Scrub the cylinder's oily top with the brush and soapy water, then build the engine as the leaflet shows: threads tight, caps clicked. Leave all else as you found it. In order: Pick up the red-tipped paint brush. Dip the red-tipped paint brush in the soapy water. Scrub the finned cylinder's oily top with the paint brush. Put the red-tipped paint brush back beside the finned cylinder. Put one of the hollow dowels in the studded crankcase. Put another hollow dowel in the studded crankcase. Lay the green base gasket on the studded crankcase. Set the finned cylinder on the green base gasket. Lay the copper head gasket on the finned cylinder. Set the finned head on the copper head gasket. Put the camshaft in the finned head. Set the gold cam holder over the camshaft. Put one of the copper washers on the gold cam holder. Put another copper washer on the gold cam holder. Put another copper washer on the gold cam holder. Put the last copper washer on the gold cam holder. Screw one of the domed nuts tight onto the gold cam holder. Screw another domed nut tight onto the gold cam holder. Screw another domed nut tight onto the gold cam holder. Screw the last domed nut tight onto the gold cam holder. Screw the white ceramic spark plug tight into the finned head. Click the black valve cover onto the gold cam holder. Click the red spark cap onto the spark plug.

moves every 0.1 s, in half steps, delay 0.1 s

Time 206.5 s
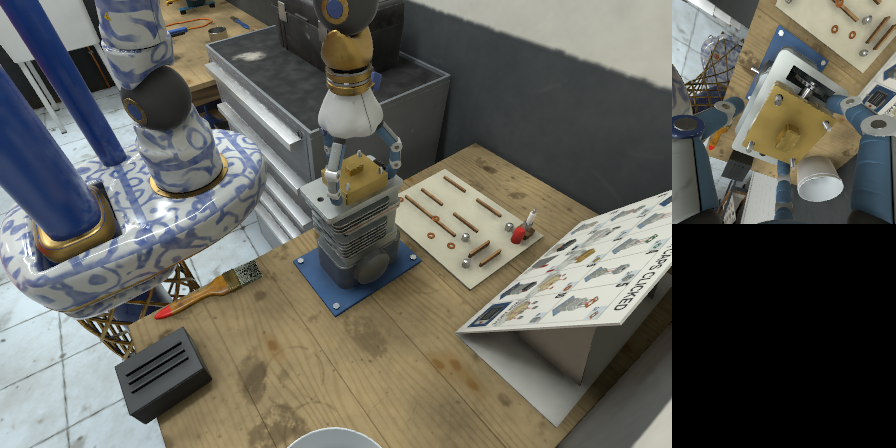C547 R503594366502600499557498418102t500443646i552530647m449530646e434493392

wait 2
R500490500
R500478500
R500464500
R500456500
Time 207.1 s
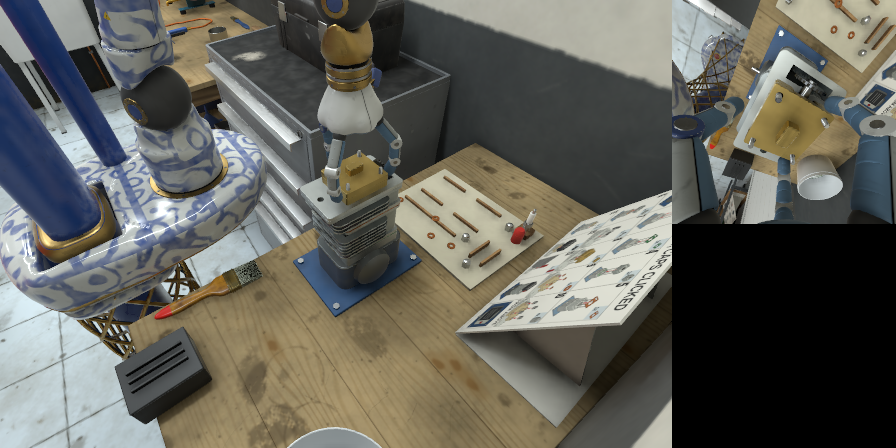C547 R502592366502600499557498418101t500442646i551529647m449530647e433493393

R500460500
R500470500
R500484500
hold
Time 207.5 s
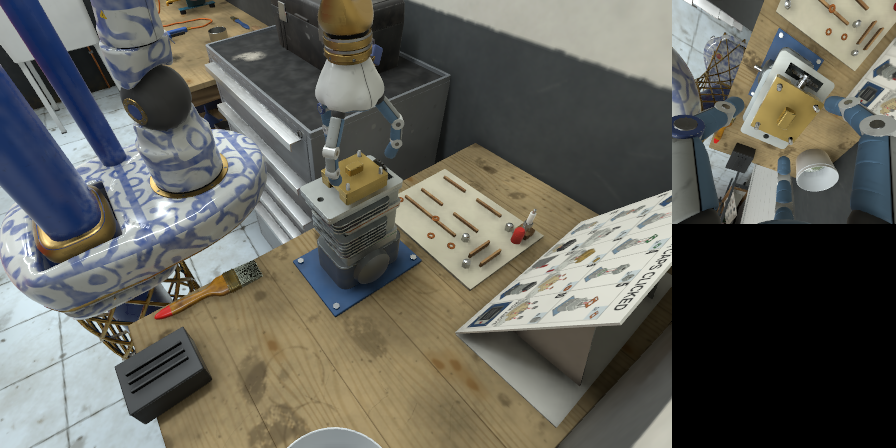C547 R502584366502600499557498418101t500442646i551529647m449530647e430493394

hold
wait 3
R502500501
hold
hold
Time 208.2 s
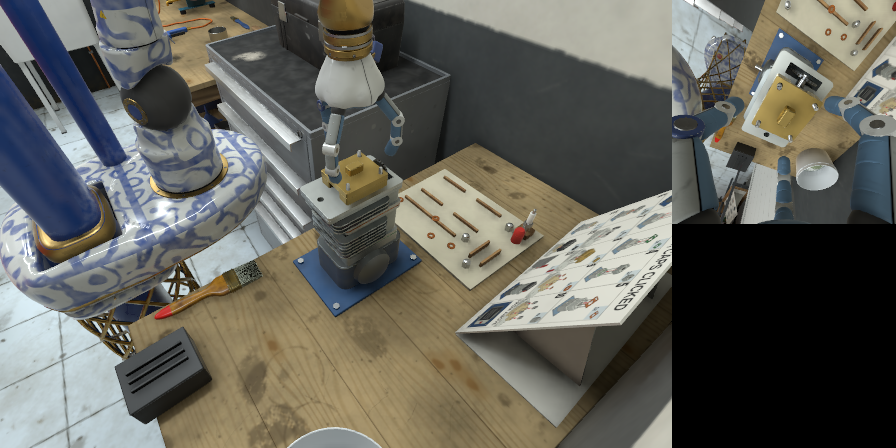C547 R502583366502600499557498418101t500442646i551529647m449530647e430493394

hold
Rt500498501i501501500
Rt500492502i506503501m495503501
Rt500484502i513508502m487507502
Rt500480500i517510500m483510500
Rt500485499i514508499m486508499
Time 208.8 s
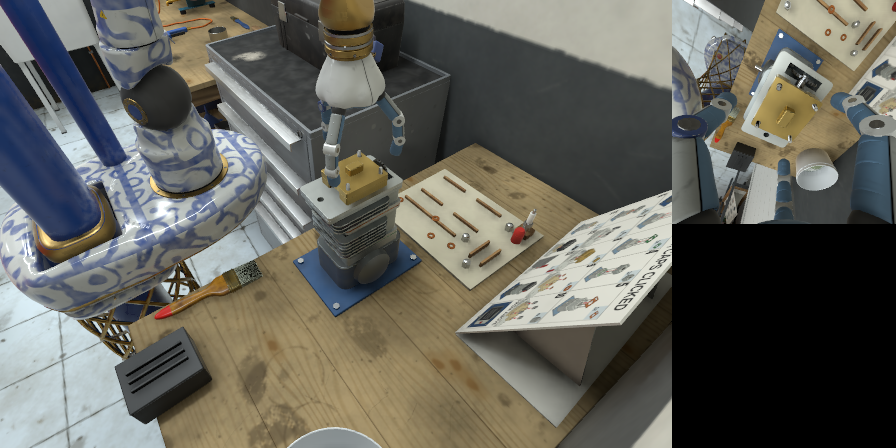C547 R502583366502600499557498418124t500430648i560535648m440535648e430493394

hold
Rt500497499
hold
hold
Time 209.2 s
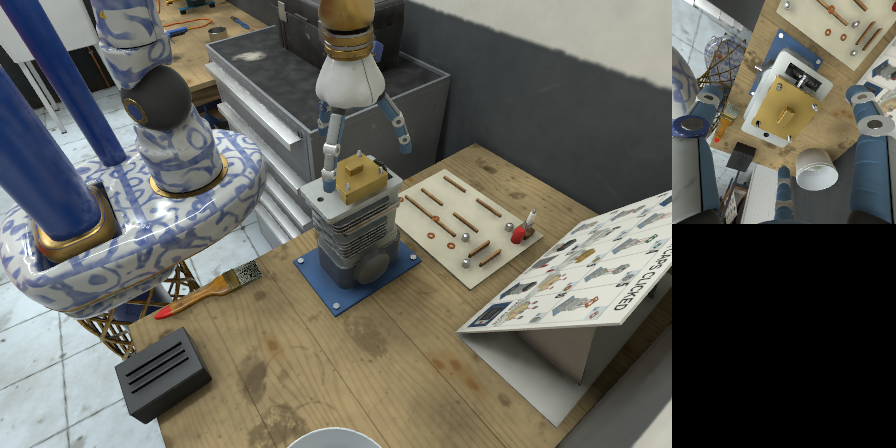C547 R502583366502600499557498418142t500418647i571541647m429541647e430493394

R514486508500494500500t500508500i495497500m505497500
R532472517499488502500t500513500i490494500m510494500
R556466528499470502500t500512500i490494500m510494500
R576464536500450500500t500508499i491495499m509495499
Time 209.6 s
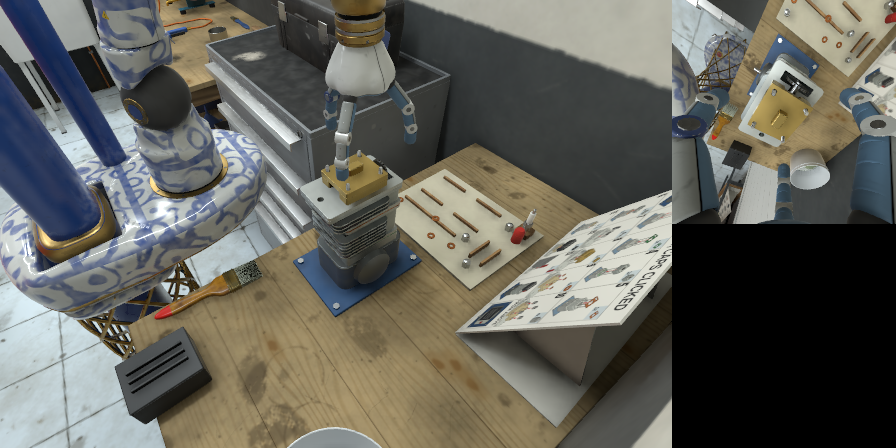C547 R507579368501600498563498423130t500428647i563537647m437536647e432493394

R583474536502438501500t500505500i491495500m509495500e557516479
R579490534501434503500t500504500i491495500m510495500e563520475
R577508529500432500500t500505500i490494500m510494500
R573522528500432500500t500507500i490494500m510494500
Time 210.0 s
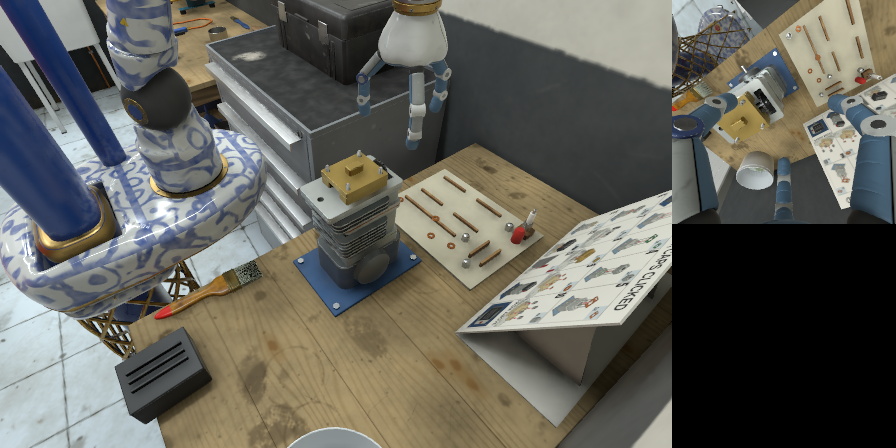C547 R527575377500600499594500466105t500436647i551529647m449529647e448498389

R567538526500432500500t500508500i490494500m510494500
R562556522503432499500t500508500i490494499m510494499
R556580517503434499500t500508500i490494495m510494495
R548602514500440500500t500508500i490494491m510494491
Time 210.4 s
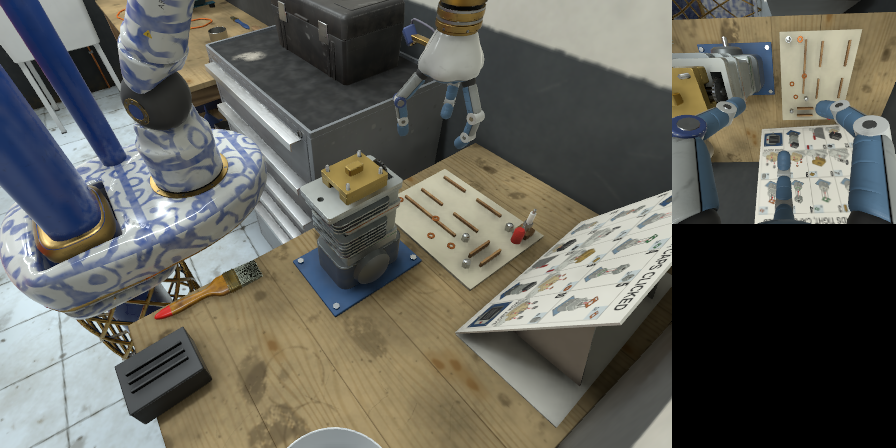C547 R539585381499600500599501511082t500445647i540523646m460523646e459503386

R536614512501450498500t500508500i489494487m511494487
R521620506501462498500t500510497i490494491m510494491
R509622499501472498500t500512492i490494495m510495495e543544478
R503622497501480498500t500512488i491495498m509495498e539546476
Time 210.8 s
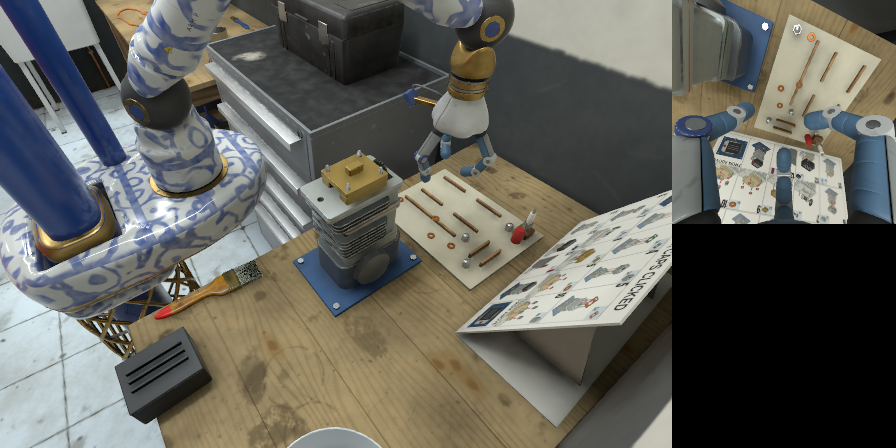C547 R547610383499600500589501545054t500457645i527515634m474515634e472513382

R498614495501488498500t500511489i490495499m507496499
R492602493498492499500t500510494i495497500m505497500
R491574495t500508497i496498500m504497500
R494548498501500498500t500506499m503498500
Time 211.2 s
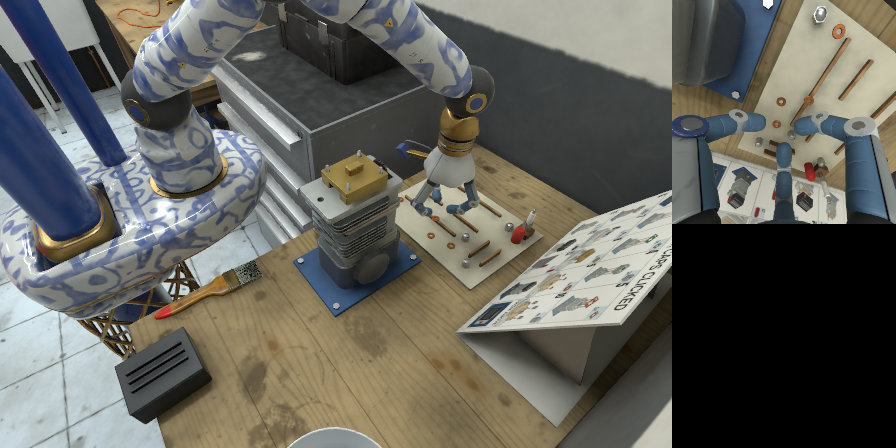C547 R546634382499600500584501554031t500471633i517510633m482511633e481524378

R495532496t500505500
R495524496t500505500i499499500
R498514499t500506500
Rt500502499i497498499m503499499
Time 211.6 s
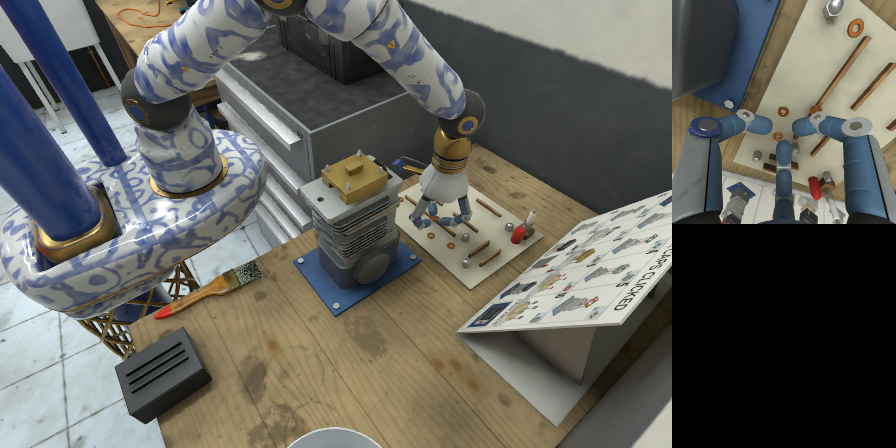C547 R546641382499600500585500553023t500478633i516509633m484509633e483527377

Rt500506496i491495494m510495494
Rt500501499i498499499m502499499
R500502500t500501501i503502501m497501501
R498520499i505503503
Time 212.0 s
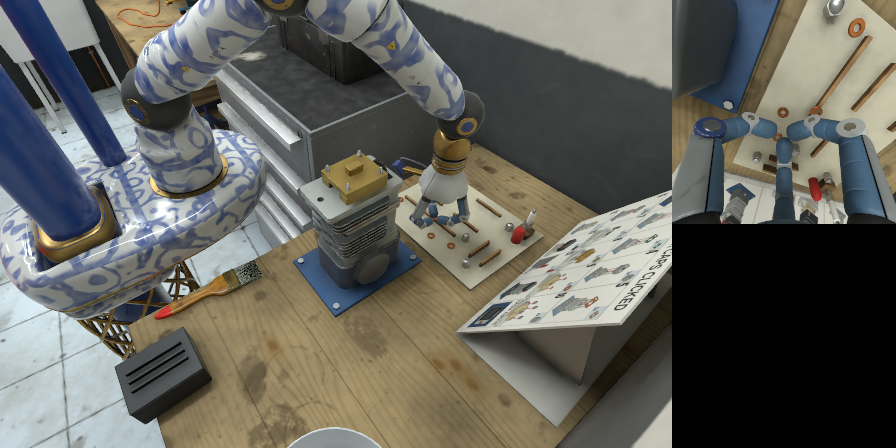C547 R546641382500600500585500553013t500483631i511506630m489507630e483527377

R497540497
R499546497m499501501
R501538498
R500528500
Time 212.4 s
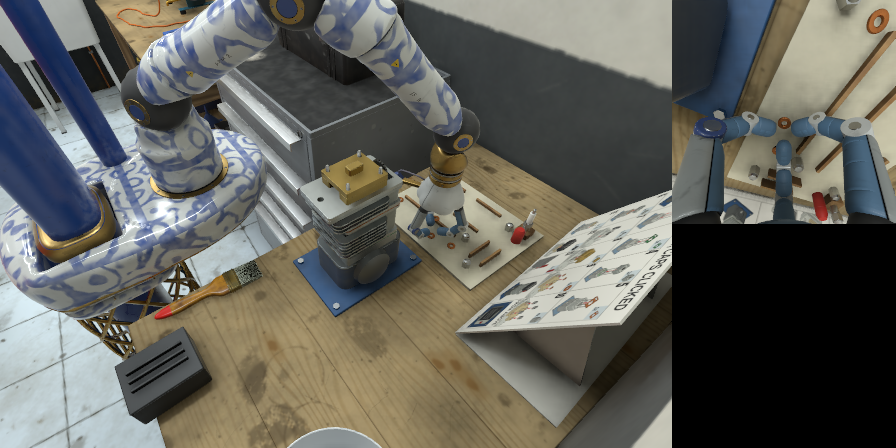C547 R546649381499600500585500553020t500482632i515509632m485509632e486531377

R500518500
R500508500
hold
hold
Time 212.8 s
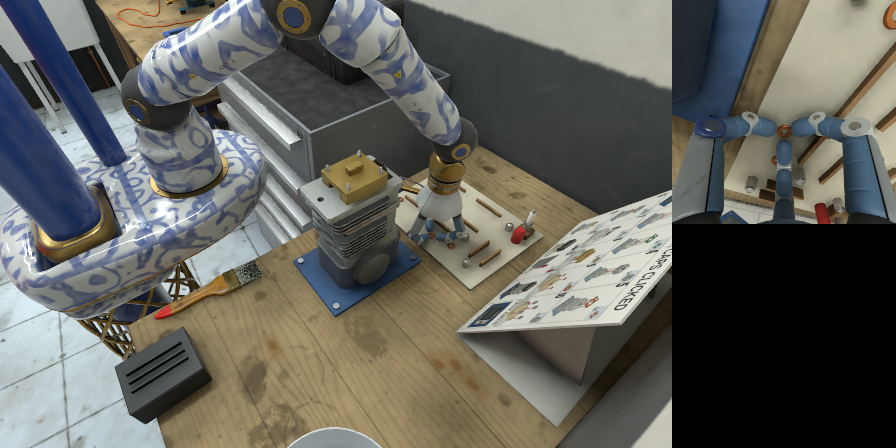C547 R546653381500600500585500553020t500482632i515509632m485509632e487534377

Rt500505500i496498500m504498500
hold
Rt500505500i496498500m504498500
Rt500504500i496497500m504497500
Rt500499500i500499500m500499500
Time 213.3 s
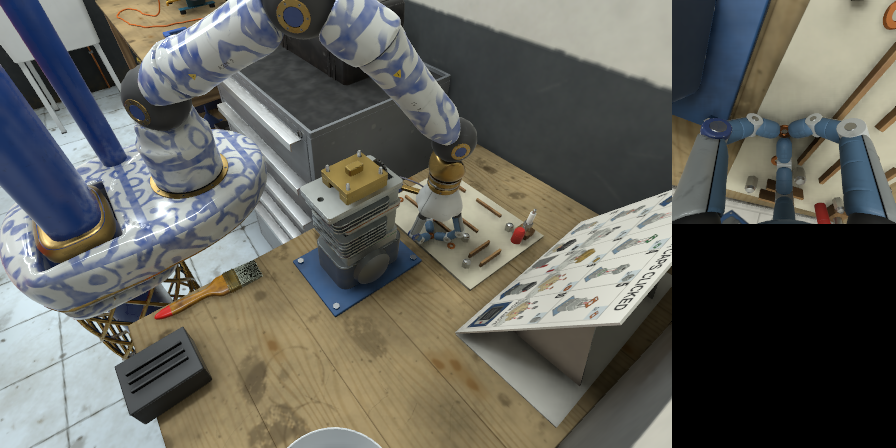C547 R546653381500600500585500553011t500487632i512507632m488507632e487534377

Rt500501499i497498498m502498498
Rt500503497i495497496m504498496
Ri496498497m504498497
hold
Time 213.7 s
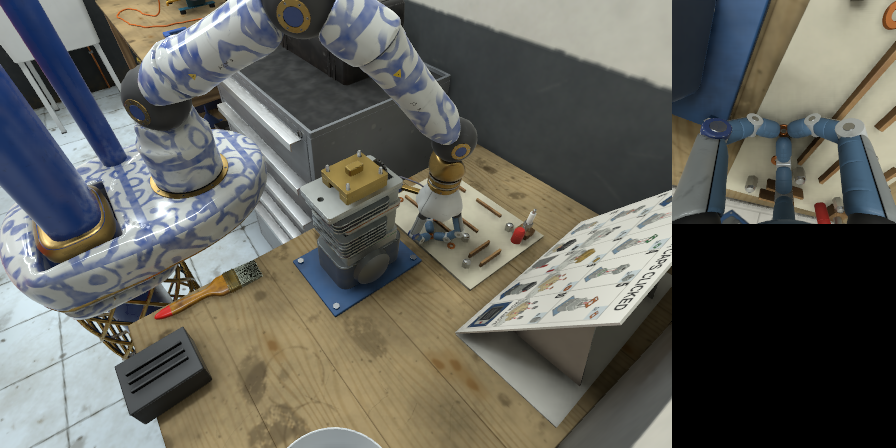C547 R546652381500600500585500553011t500486633i512507633m488506632e487534377

hold
R500492500
R500484500
R500480500
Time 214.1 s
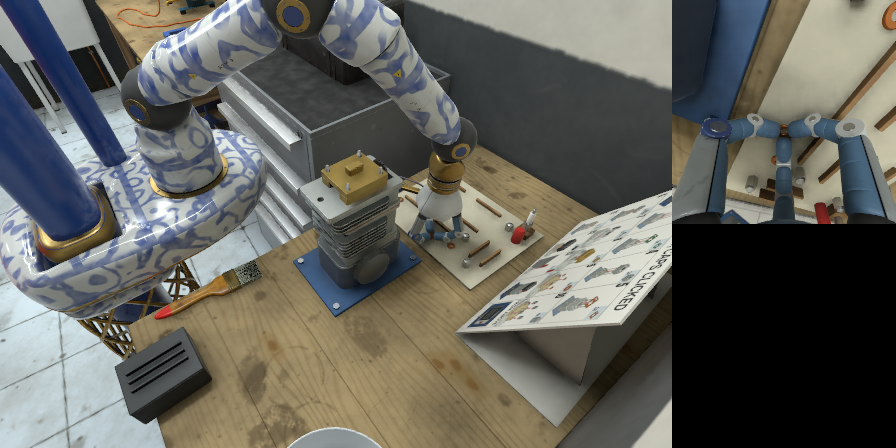C547 R546652381500600500585500553011t500487632i512507633m488507632e487533377

R500476500
R498466499
R498452499
R496428499500502500500
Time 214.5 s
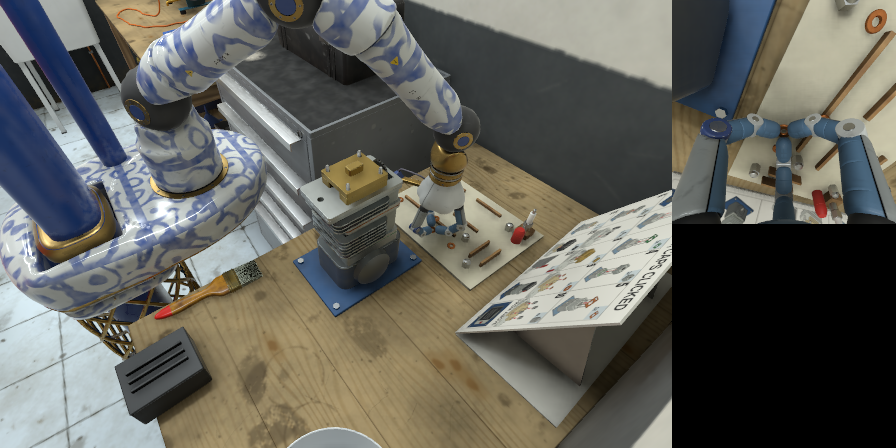C547 R546646381500600500585500553011t500487632i512507633m488507632e485530377

R493404497
R486390497500504500500
R481384495500508500500e443442504
R471382491499512502500e438442504
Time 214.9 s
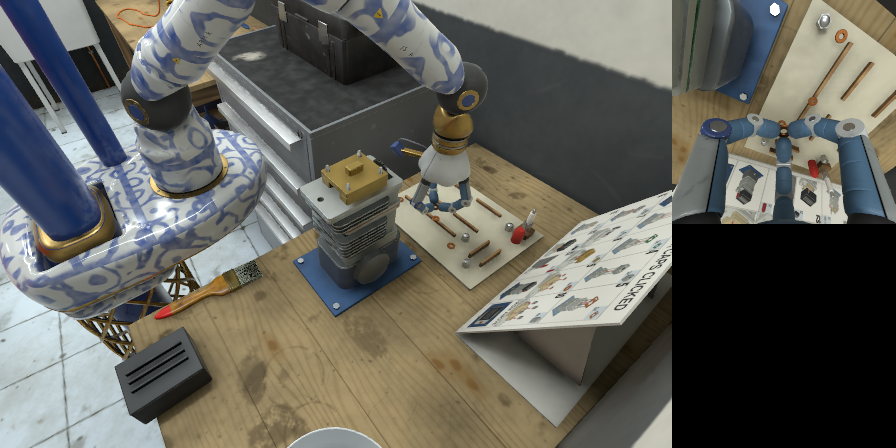C547 R544626381501600500586500552011t500487632i512507633m488507632e476519379

R464384488499514502500
R452390486501518503500
R438398483501524503500
R422410479501528503500
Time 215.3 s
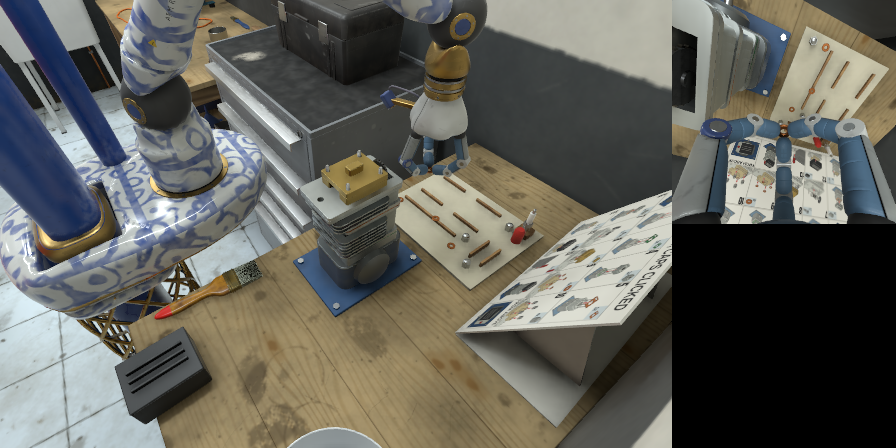C547 R535601378500600500591500542011t500487632i511507633m488507632e461506381

R409424474500532500500
R398446470499538502500
R390466469501542503500
R392488469501540503500
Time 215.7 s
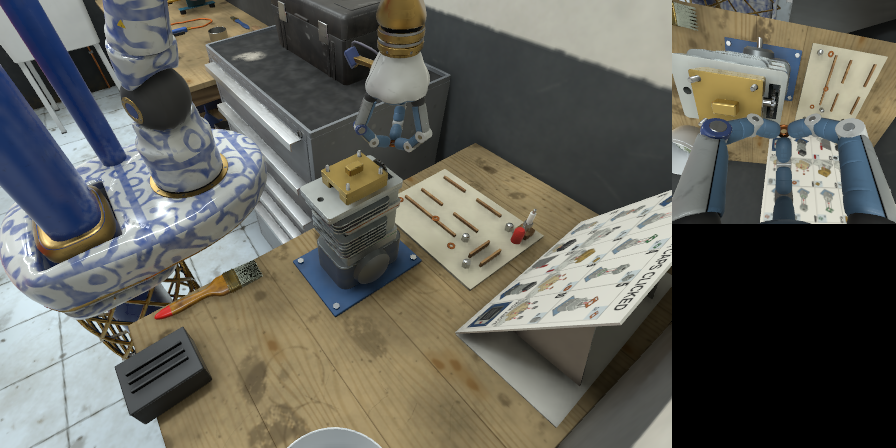C547 R516585373501600499598499519011t500487632i511507633m488507632e441495388

R399508472501536503500
R424522480501528503500i496497497m504499498
R452526486499518502500
R478518491499508502500
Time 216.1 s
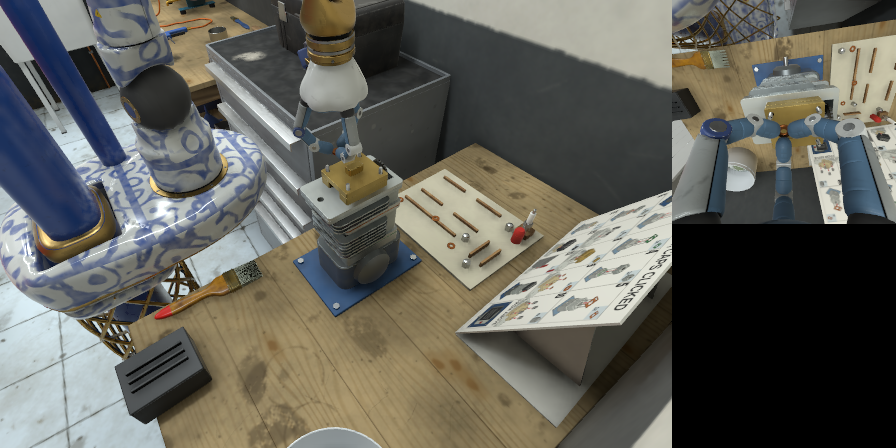C547 R495586367501600500600499493011t500487632i512507633m488507632e426492396

hold
R500500500
hold
hold
